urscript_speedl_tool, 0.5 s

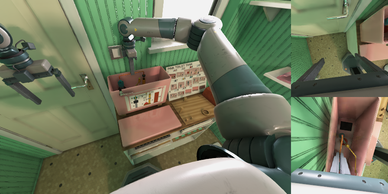R -89 383 565, 0 100 0, 33 0 -94, 5. L -416 338 299, 0 100 0, 94 0 34, 128. Base. Head -20 48. Camera 1472, 0 75 67, 100 0 0

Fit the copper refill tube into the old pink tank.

speedl(in_tool([-0.001, -0.001, 0.023, -0.02, 0.03, 0.00]), a=5) # right
rq_move(255) # right
speedl(in_tool([0.000, 0.000, 0.000, 0.00, 0.00, 0.00]), a=5) # left
rq_move(0) # left
set_base([0.000, 0.000, 0.000])
set_head([0.00, 0.00])
